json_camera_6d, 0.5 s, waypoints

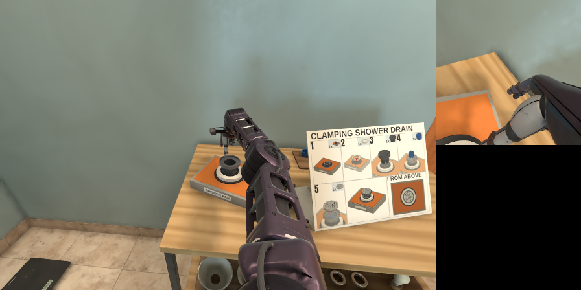R 32 21 833, 0 88 48, -15 -47 87, 80, tips 18 -4 105, 20 88 105, 5 89 105, -9 34 54, -18 33 49. Base. Head -62 29. Camera 525, 0 -87 -49
{"arm": {"position": [0.032, 0.021, 0.833], "rotation": [-0.988, 0.069, -0.137, -0.153, -0.472, 0.868], "gripper": 0.080, "thumb": [0.018, -0.004, 0.105], "index": [0.020, 0.088, 0.105], "middle": [0.005, 0.089, 0.105], "ring": [-0.009, 0.034, 0.054], "little": [-0.018, 0.033, 0.049]}, "base": [0.000, 0.000, 0.000], "head": [-1.086, 0.509]}

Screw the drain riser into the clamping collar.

{"arm": {"position": [0.070, 0.047, 0.787], "rotation": [-0.989, 0.071, -0.133, -0.151, -0.480, 0.864], "gripper": 0.081, "thumb": [0.012, -0.010, 0.104], "index": [0.020, 0.088, 0.105], "middle": [0.005, 0.089, 0.105], "ring": [-0.009, 0.034, 0.055], "little": [-0.018, 0.033, 0.048]}, "base": [0.000, 0.000, -0.001], "head": [-1.086, 0.509]}
